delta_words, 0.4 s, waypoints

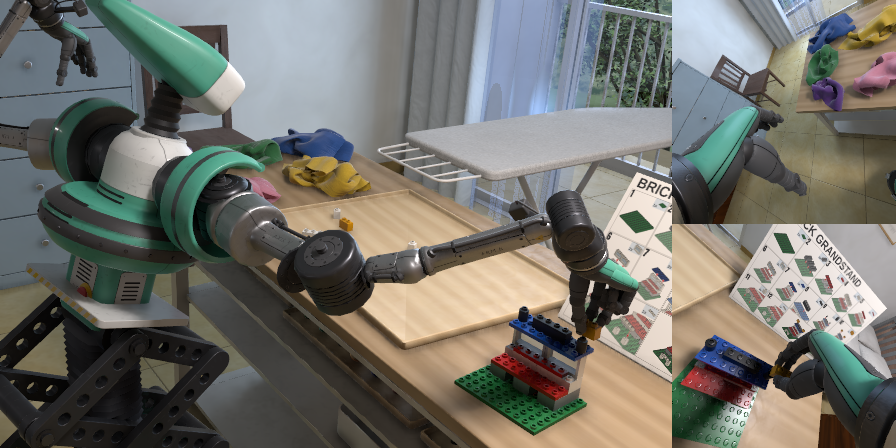R 405 579 1040, 1 100 1, 82 -2 57, 11, tips 15 33 124, 23 58 126, 6 59 125, -10 43 56, -22 42 51. L -570 430 1816, -2 100 -1, -35 -2 -94, 96, tips 15 12 123, 21 -106 124, 4 -106 125, -13 -107 122, -28 -104 102. Base. Camera 719, 2 39 92, 100 -5 0

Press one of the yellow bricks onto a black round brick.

R right 3 down 3 tipaway 0 close 11t502516494i498490496m499493497r500500500l500500500 L right 0 B500500500
